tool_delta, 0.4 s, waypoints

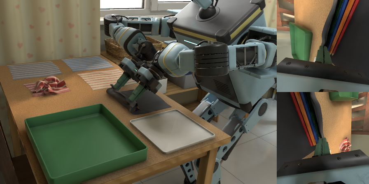R -69 462 1110, -61 70 -38, -60 -72 -35, 2. L 1 460 990, -61 70 -38, 59 72 36, 2. Base. Camera 506, 2 40 92, 100 -5 0

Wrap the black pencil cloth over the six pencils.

R500486492491500500498 L500512494509500500499
